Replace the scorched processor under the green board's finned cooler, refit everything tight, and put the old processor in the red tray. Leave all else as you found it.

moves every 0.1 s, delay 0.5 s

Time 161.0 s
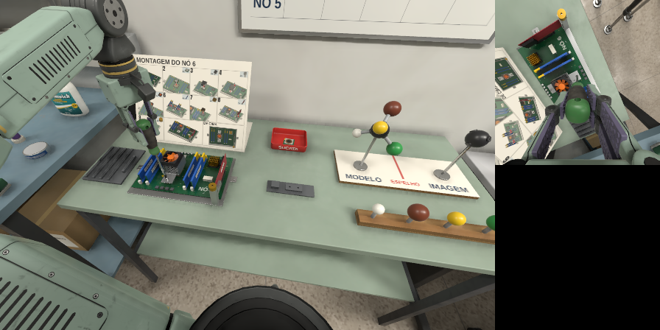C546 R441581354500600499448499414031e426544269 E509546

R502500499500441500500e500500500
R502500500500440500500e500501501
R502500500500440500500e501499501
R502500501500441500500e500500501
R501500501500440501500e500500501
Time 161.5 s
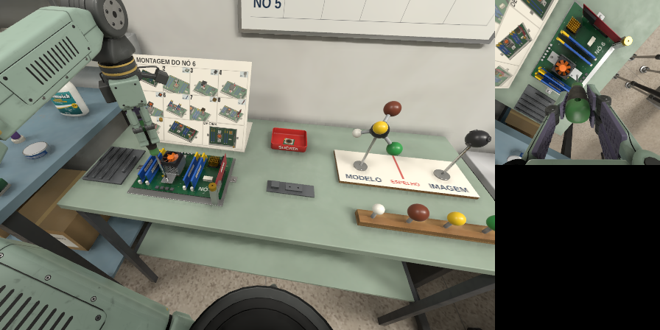C546 R441582353500600500555500417031e425543267 E509546

R501500501500441501500e500502502
R501501501500439500500e501499501
R501500502501439500500e500501501
R500500502500440500500e501499501
R500500502500441500500e501498501
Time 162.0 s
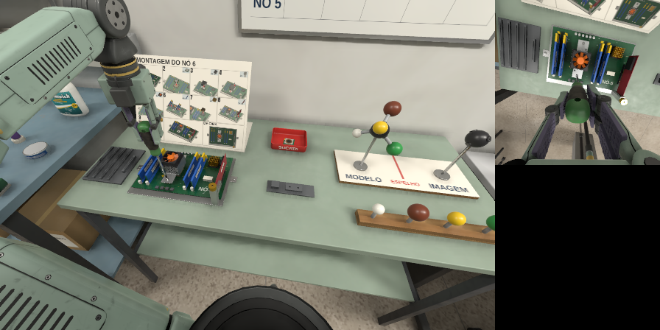C546 R442582353500600500599500513031e425543268 E509546

R500501502500445500500e500501502
R500504501500466501500
R500507500500489500500
R500505499500506500500
R500503499500519500500
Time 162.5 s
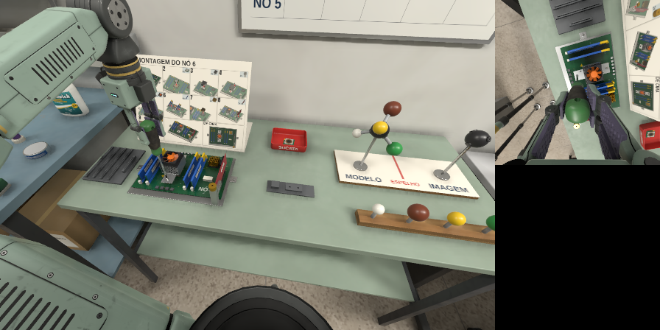C546 R443582354500600500531500595031e426543269 E509546

R500503499500536499500
R500503499499550499500
R500503498499556499500
R500503498500557499500
R499503498499558499500e499501497
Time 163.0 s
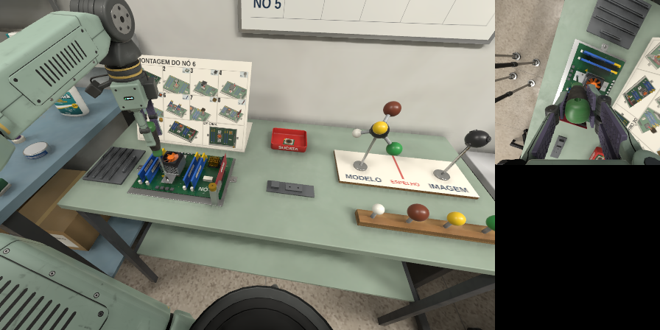C546 R443583355499600500483500599031e426544269 E509546

R499503499499558499500
R499503499499558499500e499501498
R498503499499558500500e500498498
R498503499499557499500
R498503500499558499500e500500499
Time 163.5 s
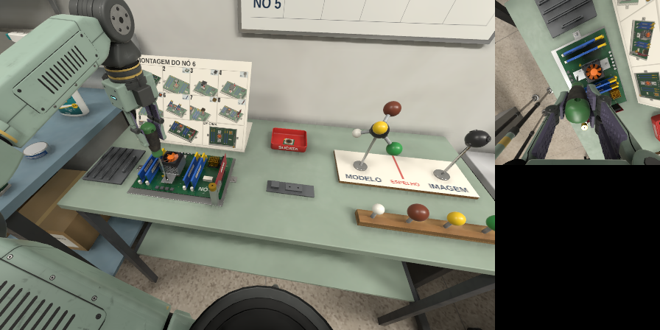C546 R443583354499600500564500577031e424550270 E509546

R498503500499558500500
R498503500499558500500e499503500
R498503501499557500500e501498500
R498503501499557499500
R499503501499559500500e500499500
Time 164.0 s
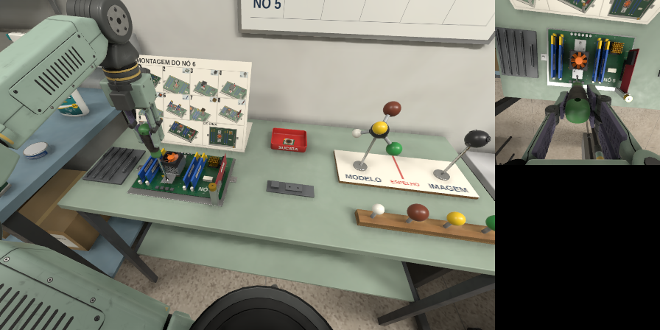C546 R442584353499600500598501481031e423550269 E509546

R499503502499558500500e501498501
R499503502499558500500
R500503502499558500500e500501502
R500503502499557500500e501498501
R501503501499558500500
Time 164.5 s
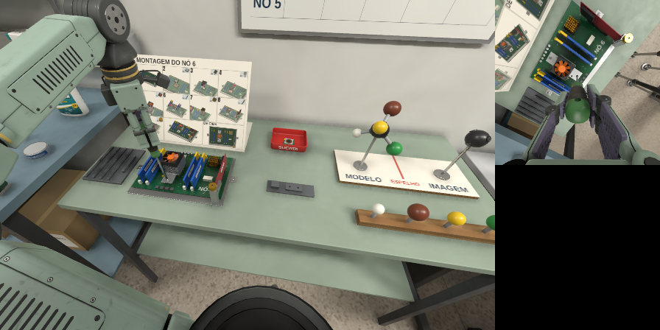C546 R441583354500600500532500405031e423549269 E509546

R501503501499558500500e500502502
R501503501499554500500e500499499
R500503500499534500500
R500503500499513500500
hold
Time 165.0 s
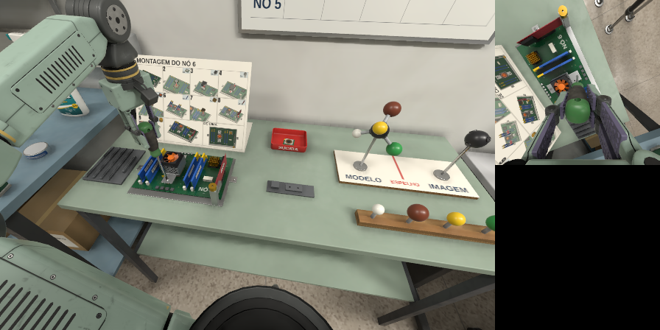C546 R441584355500600500432500426031e424549270 E509546

hold
R499498500500481500500
R498493499500461500500e505484497
R498492498500449500500
R499496498500442500500
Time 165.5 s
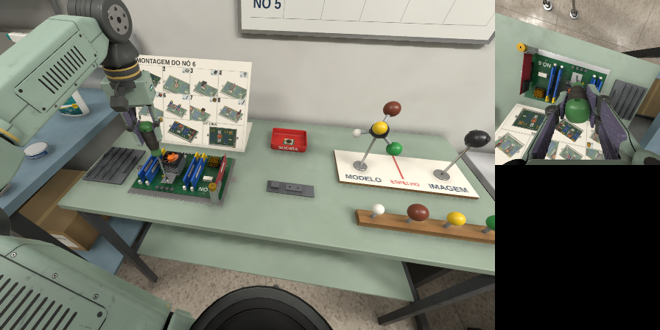C546 R441584355500600500401500490031e424550271 E509546

R500500498500441500500e501496497
R500501498500441500500e500499498
R500500498501440500500e499500498
R500499498501439500500e499499498
R501500499500440500500e499501500
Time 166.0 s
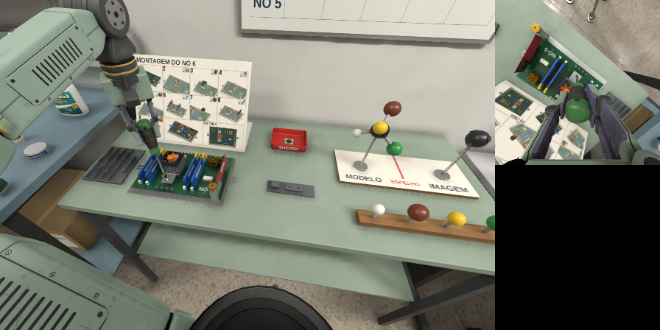C546 R441582355500600500417499445031e425545269 E509546

R502501499500440500500e500501500
R503500499500441500500e500500500
R502500499500440500500e500500500
R502500500500440500500e500500501
R502501500500440500500e500501501
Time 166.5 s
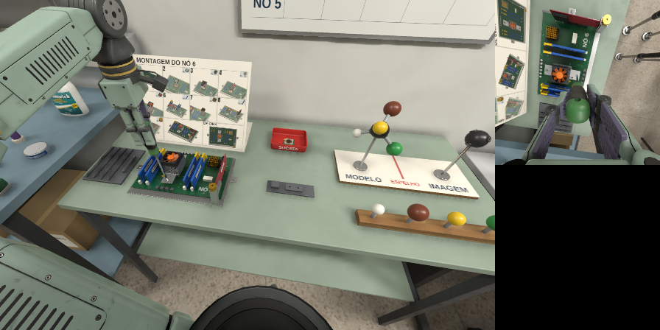C546 R441582354500600500513500401031e425543267 E509546

R502500501500439501500e500500501
R502500501500439501500e500501502
R501500501500440500500e501499501
R501500502500441500500e501500501
R500500502500441500500e501498501
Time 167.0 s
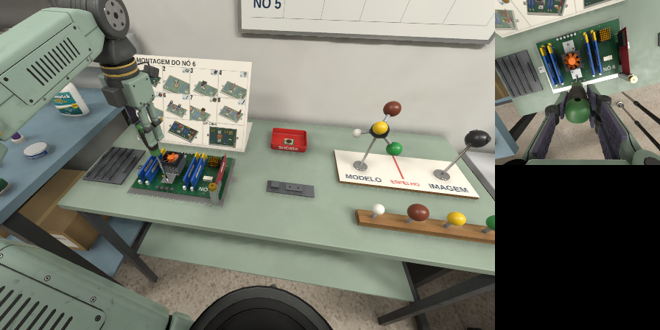C546 R442582353500600500595500468031e425544267 E509546

R500500502500440500500e500502502
R499500502500440501500e500501501
R500501502500443501500e500501501
R500504501500465500500
R500507500500490500500
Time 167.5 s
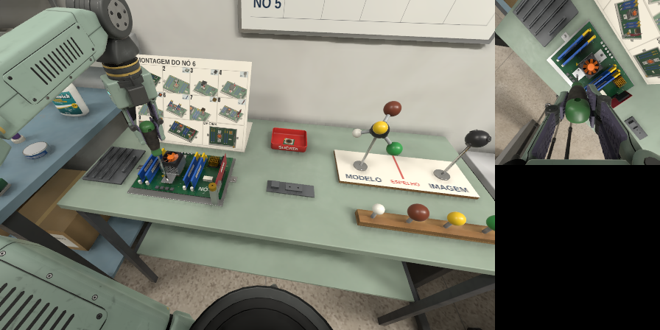C546 R443582354500600499570501572031e426543268 E509546

R500506499500507500500
R500503499500519500500
R500503499500535499500
R500504499499549499500
R500503498500557500500
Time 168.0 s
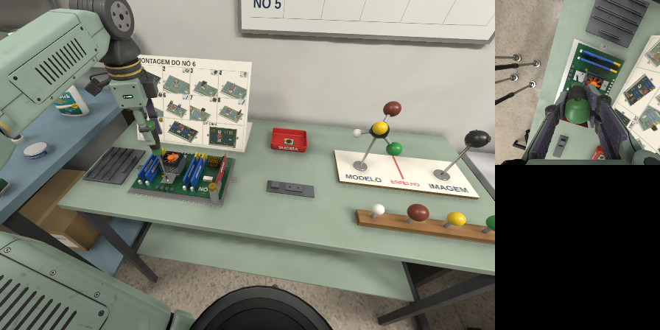C546 R443583355500600499480501598031e426544269 E509546

R500503498500558499500e498505500
R499503499499558499500
R499504499499557499500e499502499
R499503499499557499500e499500497
R499503499500558499500
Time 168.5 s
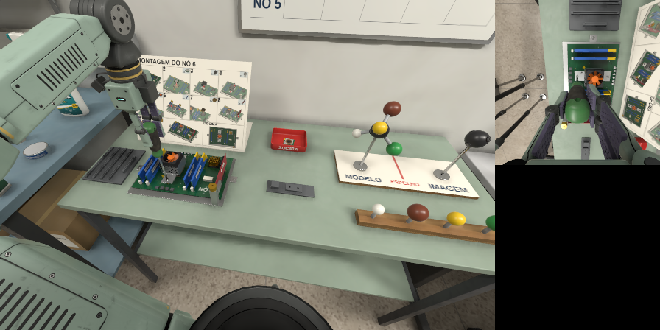C546 R443584354499600500527500596031e424547270 E509546

R498504499499558499500e500499498
R498503500499557499500e500500498
R498504500499557499500e499503499
R498503500499559500500e500500501
R499503501499559499500
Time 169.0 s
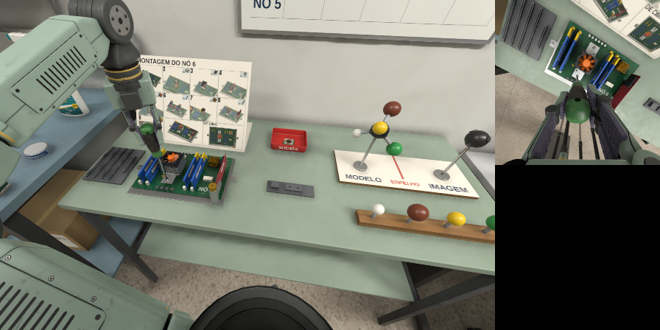C546 R442584353499600500597501523031e424549269 E509546

R499504501499557499500e500500500
R499503501499558499500e501498501
R499503501499557499500
R499503502499557500500e500501502
R499504502499559500500
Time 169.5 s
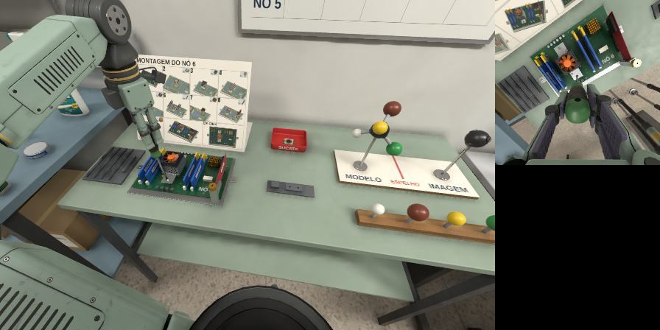C546 R441584353499600500567501426031e424549269 E509546

R500504502499559500500e500501502
R500503502499558500500e502497501
R501504502499558500500
R501504501499554500500
R501503501499535500500
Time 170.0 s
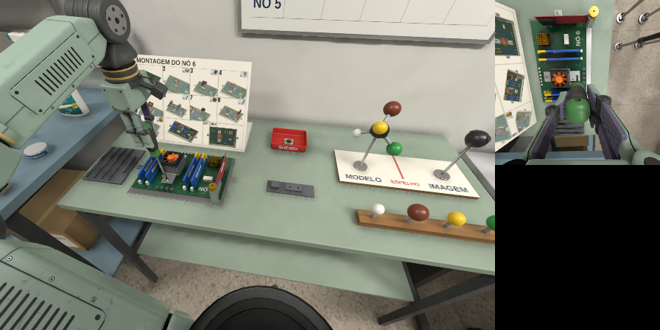C546 R441584354499600500470500405031e424549269 E509546

hold
R500503500500503500500
hold
hold
R498498500500481500500
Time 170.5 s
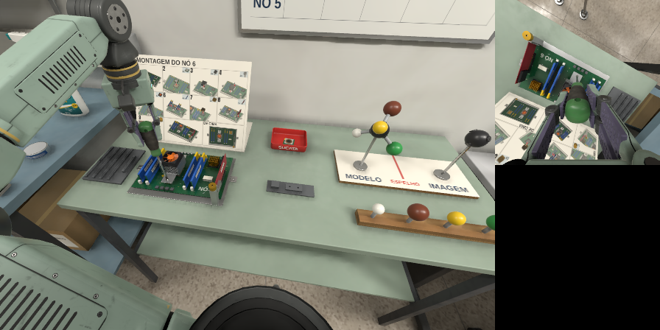C546 R441584355499600500402499479031e424551271 E509546

R498493499500460500500
R498492498500448500500e505481493
R499496498500443500500
R500499498500441500500
R500500498501441500500e500496496
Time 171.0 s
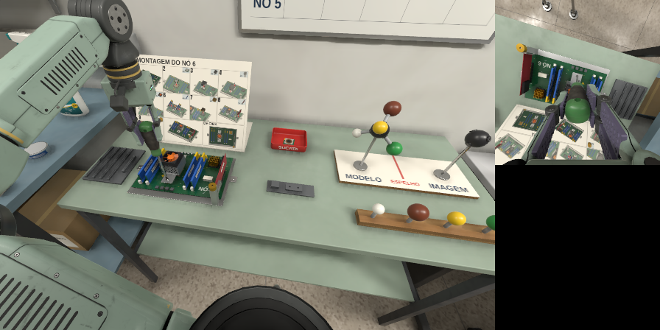C546 R441584355499600500400499490031e424551272 E509546

R500500498501440501500
R501500498500441500500e500499498
R502500498500440500500e499502500
R502501499500440500500e499502500
R502501499500439500500e500500501
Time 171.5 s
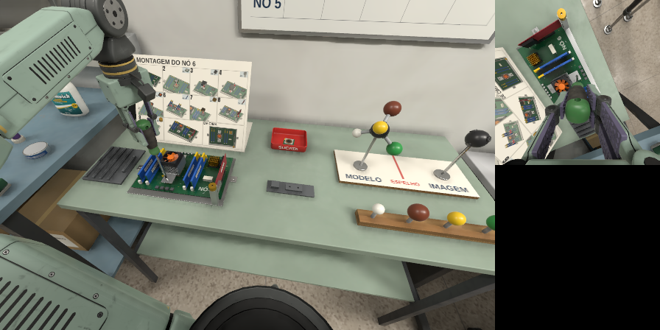C546 R441582354500600499448499415031e426543269 E509546

R502500499500441500500e500500500
R502500500500441500500e500501500
R502500500500441500500e500500500
R502500501500441501500e500501502
R501500501500441501500e501498501
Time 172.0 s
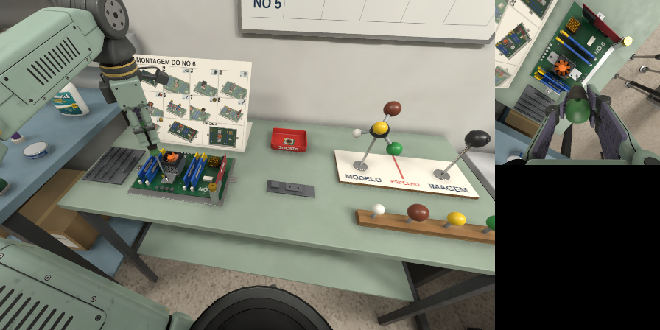C546 R441582353500600500555500417031e425543267 E509546

R501500502501440500500e500501501
R501500502501440500500e500500501
R501500502500440500500e500501501
R500500502500440500500e501499502
R499500502500439500500e500501502
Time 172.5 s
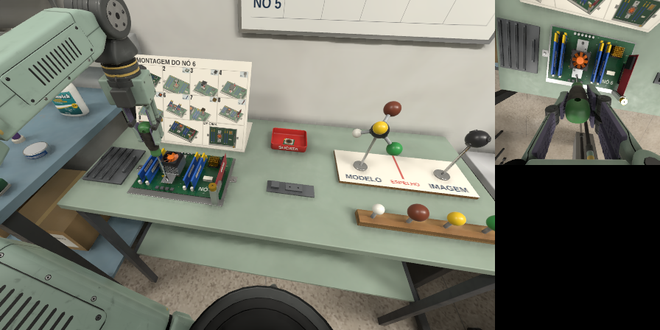C546 R442582353500600499599500513031e425544268 E509546

R499501501500444500500e500502502
R500504501500465500500
R500508500
R500506500500507500500
R500504499500519500500
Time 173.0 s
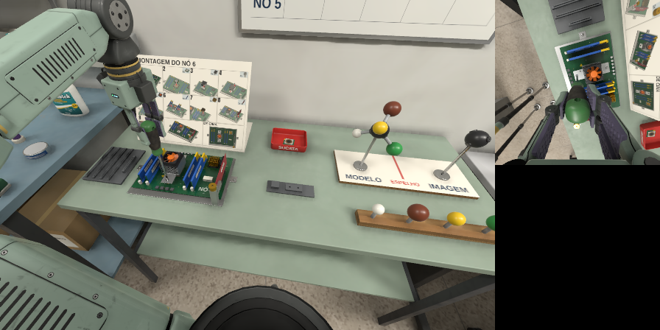C546 R443582354500600500531500595031e426543268 E509546

R500504499499536500500e498505501
R500504499499550500500
R500504498499556500500
R499504498500557499500
R499503498499559499500e498504498
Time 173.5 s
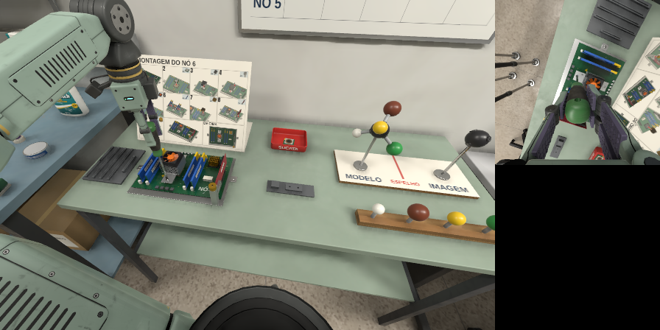C546 R443584355500600500483500599031e425544269 E509546

R499503499499558499500
R499504499499559500500e499502498
R498504499500557500500e499499497
R498504499500558499500e498504499
R498503500499558499500e500500499
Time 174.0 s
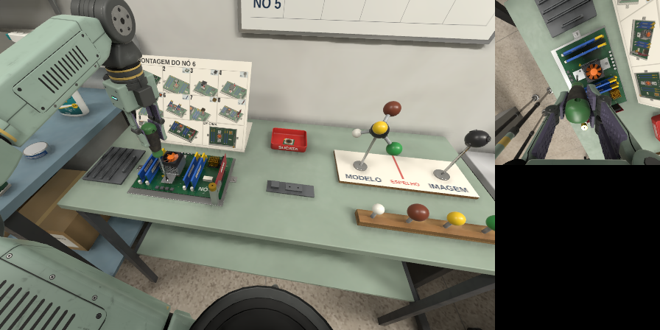C546 R443584354499600500564500577031e424549270 E509546

R498503500499557500500
R498504500499558499500e499503501
R498503501499559499500e500499499
R498503501499558499500
R499504501499558500500e499504502
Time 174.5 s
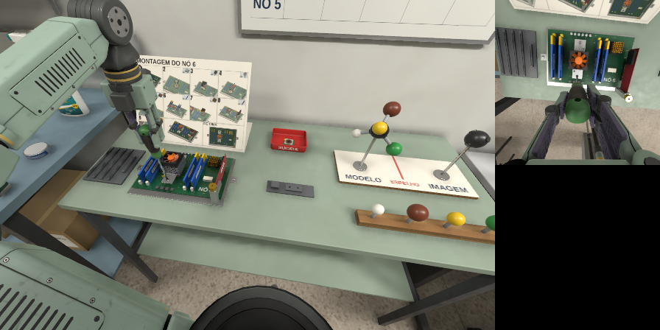C546 R442584353499600500598501481031e423549269 E509546

R499504502499559500500e501499501
R499504502499558499500e500503502
R499504502499558499500e501499501
R500504502499557500500e501498502
R501504502499558500500
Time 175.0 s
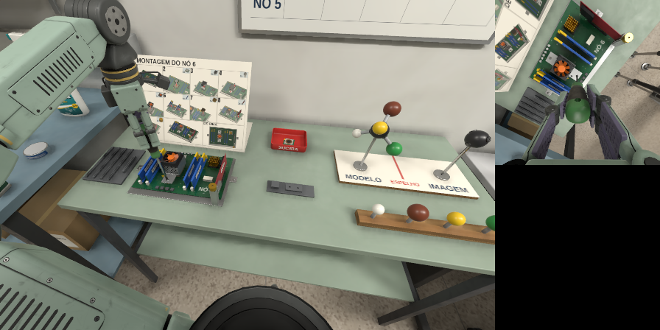C546 R441584353499600500532500405031e423550269 E509546

R501504502499559500500e500503503
R501504501499555500500e501498501
R500504500500534500500
R500504500
R500504500499503500500
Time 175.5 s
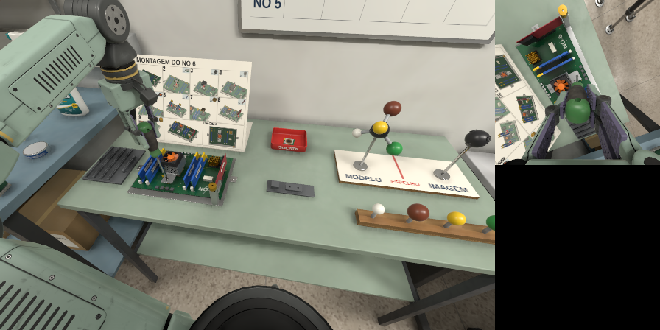C546 R441584355500600500433500426031e424549270 E509546

hold
hold
R499498500499481500500
R498493500499461500500
R498492498500449500500
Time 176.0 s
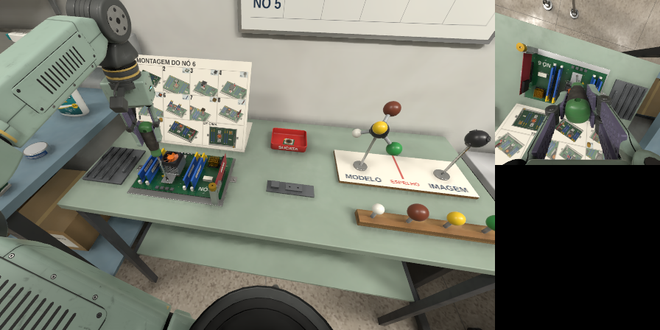C546 R441584355500600500401500490031e424549270 E509546

R499496498501443501500
R500500498500441500500e501494496
R500501498500440500500e500498497
R500500498500440500500e499501497
R501499497500439500500e500499497
